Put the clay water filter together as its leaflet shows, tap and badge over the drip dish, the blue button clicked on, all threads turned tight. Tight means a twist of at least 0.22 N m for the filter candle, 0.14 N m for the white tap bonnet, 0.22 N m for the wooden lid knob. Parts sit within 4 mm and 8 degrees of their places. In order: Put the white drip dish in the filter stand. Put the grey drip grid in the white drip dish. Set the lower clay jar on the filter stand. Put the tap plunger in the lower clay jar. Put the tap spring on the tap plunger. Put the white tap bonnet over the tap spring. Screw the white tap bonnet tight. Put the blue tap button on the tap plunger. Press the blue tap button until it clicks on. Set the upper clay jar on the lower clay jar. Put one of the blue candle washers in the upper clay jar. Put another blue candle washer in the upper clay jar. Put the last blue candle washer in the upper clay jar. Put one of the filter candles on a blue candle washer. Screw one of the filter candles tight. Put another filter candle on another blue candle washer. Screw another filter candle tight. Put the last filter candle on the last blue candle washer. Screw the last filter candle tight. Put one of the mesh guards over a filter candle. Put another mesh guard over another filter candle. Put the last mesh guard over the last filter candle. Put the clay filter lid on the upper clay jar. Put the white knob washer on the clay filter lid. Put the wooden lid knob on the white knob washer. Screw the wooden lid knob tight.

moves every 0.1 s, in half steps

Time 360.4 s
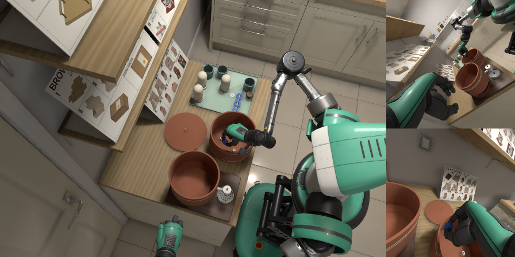C564 R533829401469595497436482575004t515532625i516558626m507545563r490542556l478542551e600774460 L481788299490595529473526407024t515473624i524434626m507434625r490459566l478461560e537802258

R509484588508462494500
R507486586508462494500
R504490589508464494500
R501496589507464493500
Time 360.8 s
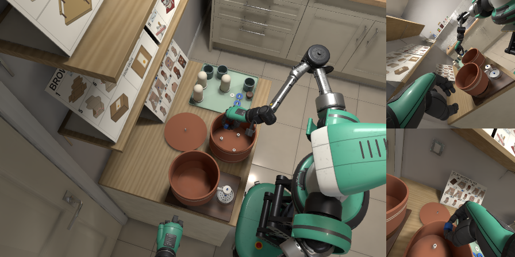C564 R535826418474597495418481554004t515532625i516558626m507545563r490542556l478542551e628779469 L481788299490595529473526407024t515473624i524434626m507434625r490459566l478461560e537802258

R499500589507462493500
R494504588508460494500
R494508588508462494500
R493512589508462494500
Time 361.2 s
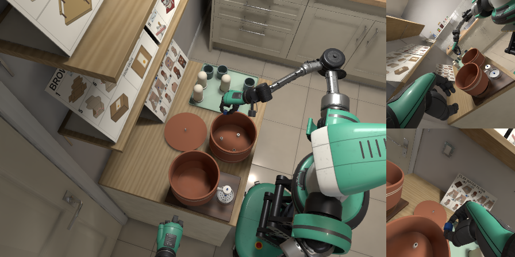C564 R534827436480598494406483530004t515532625i516558626m507545563r490542556l478542551e644786469 L481788299490595529473526407024t515473624i524434626m507434625r490459566l478461560e537802258

R493512589508462494500
R490514589508462494500
R492516588510462496500
R490520583510460496500
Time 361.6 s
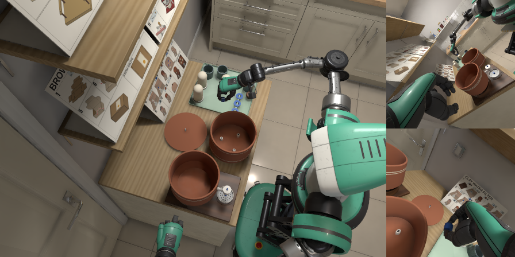C564 R532830455486599495401486503004t515532625i516558626m507545563r490542556l478542551e647788468 L481788299490595529473526407024t515473624i524434626m507434625r490459566l478461560e537802258

R492528576508462497500
R493544569507468496500
R493562564506478497500e470494504
R492580551503488497500e470496504
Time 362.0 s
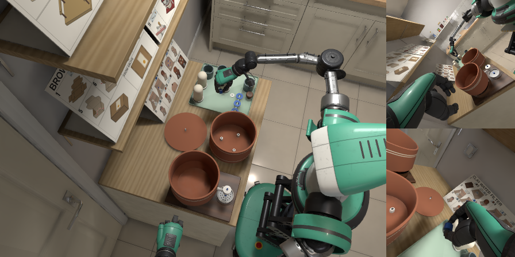C564 R531837468489599497402489482004t515532625i516558626m507545563r490542556l478542551e642787469 L481788299490595529473526407024t515473624i524434626m507434625r490459566l478461560e537802258

R493594538e469500503
R496602527503498500500
R497602520
R499596513t503514496r500501499
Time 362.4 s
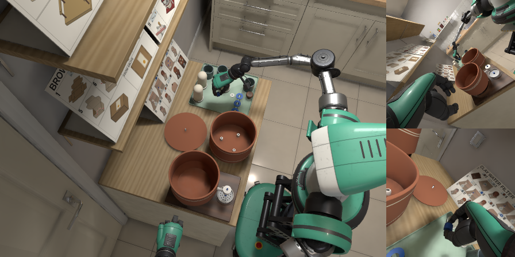C564 R529859476490599498403490478004t515532625i516558626m507545563r490542556l478542551e635788469 L481788299490595529473526407024t515473624i524434626m507434625r490459566l478461560e537802258

R499586507
R500564503
R500544500
R500522500
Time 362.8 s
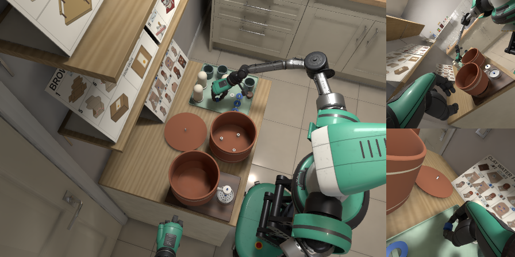C564 R529873477490599498403490478004t516532625i516558626m507545563r490543556l478542550e630792469 L481788299490595529473526407024t515473624i524434626m507434625r490459566l478461560e537802258

R500510500
hold
hold
hold
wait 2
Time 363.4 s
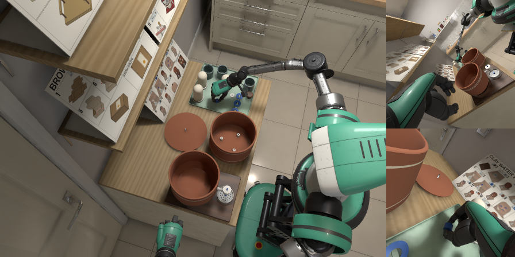C564 R529874477490599498403489478004t516532625i516558626m507545563r490543556l478542550e630792469 L481788299490595529473526407024t515473624i524434626m507434625r490459566l478461560e537802258

R499508501501500493500
R496514501503500486500
R494518500503500483500e467488496
R496514501503500486500
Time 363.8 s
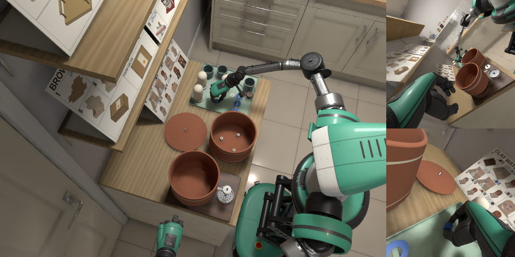C564 R528876477496600499403496478004t516532625i516558626m507545563r490543556l478542550e626791469 L481788299490595529473526407024t515473624i524434626m507434625r490459566l478461560e537802258

hold
hold
hold
hold
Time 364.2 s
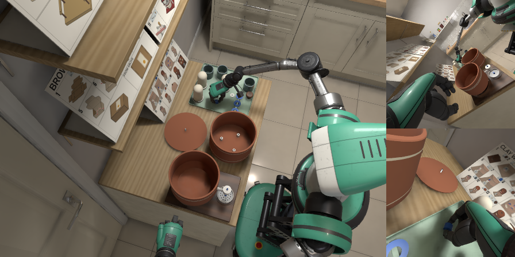C564 R528878477501600500402501478004t516532625i516558626m507545563r490543556l478542550e623791469 L481788299490595529473526407024t515473624i524434626m507434625r490459566l478461560e537802258

R500500500
R500502500
R500504500
R500506500
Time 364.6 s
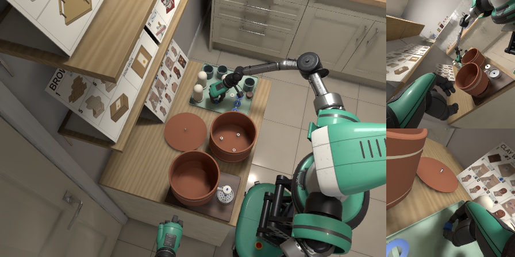C564 R528878477501600500402501478004t516532625i516558626m507545563r490543556l478542550e623791469 L481788299490595529473526407024t515473624i524434626m507434625r490459566l478461560e537802258

R500504500
R500504500
R500504500t501515496i502488496
R500500500
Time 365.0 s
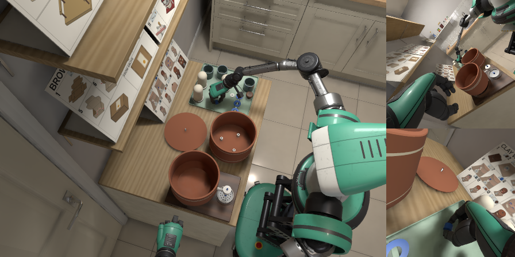C564 R528879477500600500402500478004t516532625i516557625m507545563r490543556l478542550e623791469 L481788299490595529473526407024t515473624i524434626m507434625r490459566l478461560e537802258

hold
hold
R500500500
hold
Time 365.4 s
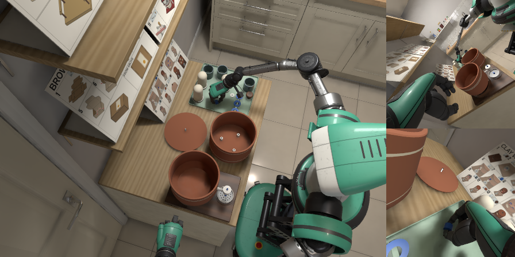C564 R528879477501600500402500478004t516532625i516558626m507545563r490543556l478542550e623791469 L481788299490595529473526407024t515473624i524434626m507434625r490459566l478461560e537802258

hold
Rt501512496i502489496
R500500500500498500500t500505499i501495499
Rt500499500i500501500
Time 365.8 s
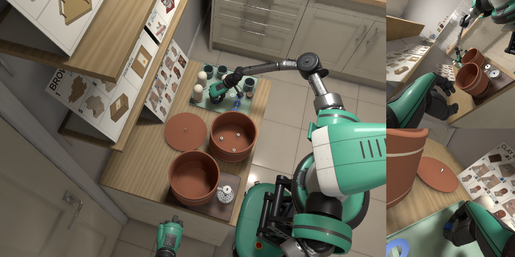C564 R528879477500600500403500477005t516531625i516558626m507545563r490543556l478542550e623791469 L481788299490595529473526407024t515473624i524434626m507434625r490459566l478461560e537802258

R500498500500500500500t500499500
Rt500499500i499502500
R500498500500500500500t500498500i499502500
R500492500t500496500i499505500m500500501r500500501
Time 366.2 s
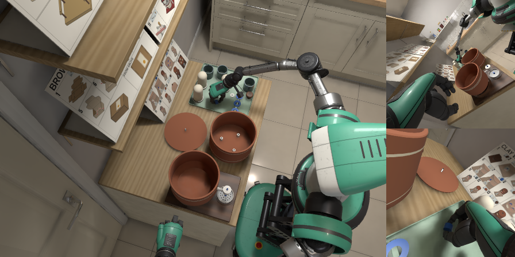C564 R528879477501600500403501477009t515529625i515560626m507545563r490543556l478542550e623791469 L481788299490595529473526407024t515473624i524434626m507434625r490459566l478461560e537802258

R500482500500502500500t500493499i499510499m500500502r500499502l500499501
R500472500t500495499i500508499m500499507r500498506l501498505
R501464499i500505500m500499504r500499504l501497505
R500446500m500499507r500497504l501498506
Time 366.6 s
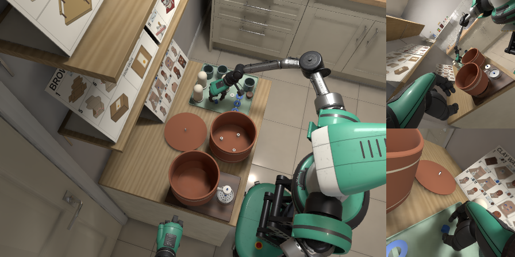C564 R528872477500600500402500478018t515524624i515569625m507544568r490541561l479539555e625790469 L481788299490595529473526407024t515473624i524434626m507434625r490459566l478461560e537802258

R500430500500502500500t500498500i500503500m500500505r500498504
R501432501496510501500m500500505l500501503
R503450500492518506500l500500502
R503472500487526507500r500501501
